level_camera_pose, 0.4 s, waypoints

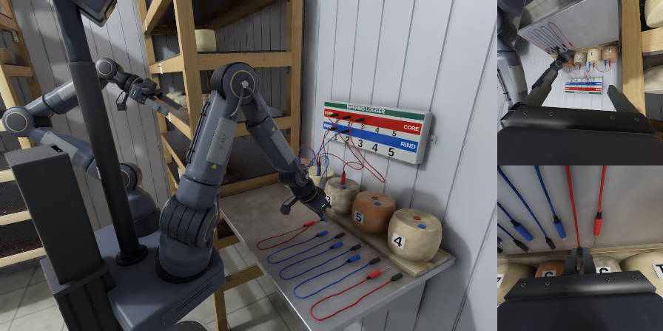R 234 479 732, 52 82 24, -43 1 90, 10. L -268 112 861, 82 58 -5, 6 0 100, 110. Base. Camera 1404, -2 36 93, 100 5 0
R558620433552582524457501590010 L433528465582558495506500600110 B500500500

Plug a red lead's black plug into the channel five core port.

R559583425544589509462509592000
